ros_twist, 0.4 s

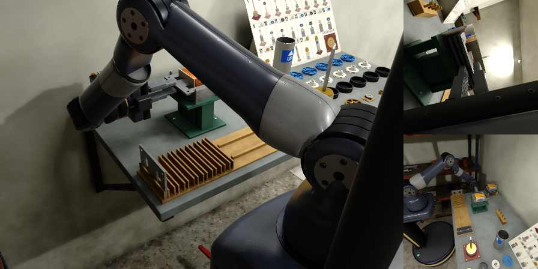R 581 -4 125, 1 -100 1, 0 1 100, 13. Base. Camera -153 405 566, 67 -47 -58, -56 -83 1

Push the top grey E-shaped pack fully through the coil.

twist: {linear: {x: 0.000, y: -0.027, z: 0.022}, angular: {x: 0.01, y: 0.02, z: 0.00}}
gripper: {position: 0.013}
cmd_vel: {linear: {x: 0.000, y: 0.000}, angular: {z: 0.000}}
